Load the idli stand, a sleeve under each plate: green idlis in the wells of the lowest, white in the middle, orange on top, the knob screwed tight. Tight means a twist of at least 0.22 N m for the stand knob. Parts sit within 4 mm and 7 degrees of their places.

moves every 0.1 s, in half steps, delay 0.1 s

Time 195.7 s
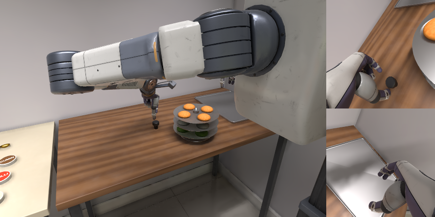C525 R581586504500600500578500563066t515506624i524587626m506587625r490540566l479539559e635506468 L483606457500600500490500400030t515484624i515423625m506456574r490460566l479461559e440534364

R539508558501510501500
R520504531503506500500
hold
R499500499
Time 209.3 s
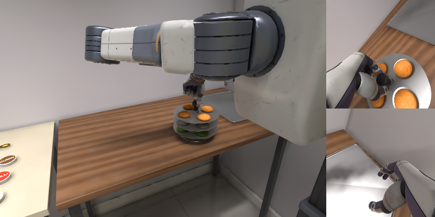C525 R587588514500600500582500557066t515506624i524587626m506587625r490540566l479539559e636507468 L528587442499600500494500400015t516474624i516433625m506456572r490460563l479461557e449520387

L500510497499592499500m500500497l500500498
L499512499497594497500m500500497r500500497l500500498
L500510497493582493500
L503510497486568489500m500500497r500499497l500499498
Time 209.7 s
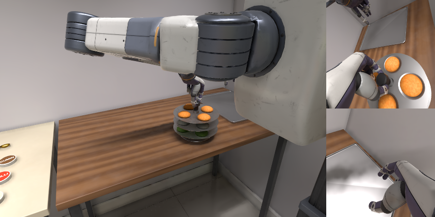C525 R587588514500600500582500557066t515506624i524587626m506587625r490540566l479539559e636507468 L528588442500600499433499426014t515474624i516433625m507456568r490460560l479461554e447509383

L503510497487574493500
L500512497501600499500m500500497l500499498
L497514497513618501500i504530488m500500497r499499498
L499514499510614498500
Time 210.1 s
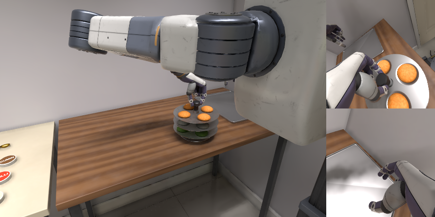C525 R587588514500600500582500557066t515506624i524587626m506587625r490540566l479539559e636507468 L528588442500600497402499480015t515474624i516433625m507456565r490459558l479460552e449519387

L500512500501602499500
L499512501497596500500m500499499r500498499l500499499
L499512501499596501500
L500512500499594501500
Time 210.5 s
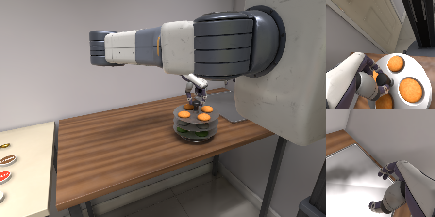C525 R588588514500600501582499557066t515506624i524587626m506587625r490540566l479539559e636507468 L528588442500600501415499553015t516474624i515433625m507456563r490458556l478459551e460525398

L500512500499592501500
L499512501499592501500
L500512500497594503500
L500512500497594503500
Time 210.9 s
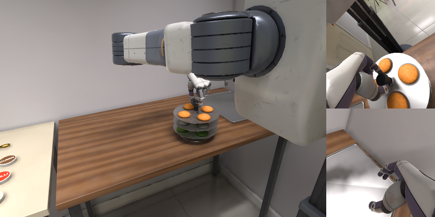C525 R588587513500600501582500557066t515506624i524587626m506587625r490540566l479539559e636507468 L528588442501600502468499595015t517474624i515433625m507455562r490457556l478459550e473526408

L501510501499594501500
L500510500499596501500
L500510500499594501500t500470489
L501510501499570501500
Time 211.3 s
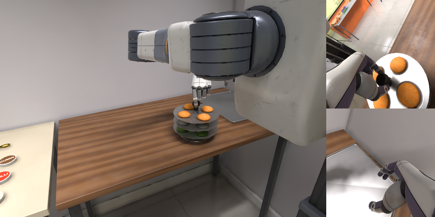C525 R588588514500600500582500557066t515506624i524587626m506587625r490540566l479539559e636507468 L528588442501600501536499593015t517474624i515433625m507455562r490457556l478459550e481524413

L501510501499534501500
hold
hold
L500500503500500500500t500472490i505530488
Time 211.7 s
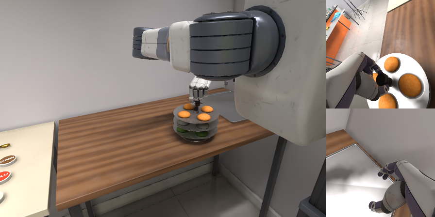C525 R587587514500600500582500557066t515506624i524587626m506587625r490540566l479539559e636507468 L528588442501600501556499583015t516474624i515433625m507455562r490457556l478459550e483524414

L500500500t500486496i502515496e503492503
L501500499499492501500t501500500i500501500e501482501
L501500499499454501500t501502500i500498500e497470500
L503500500500412500500t501504500i500496500e480478492
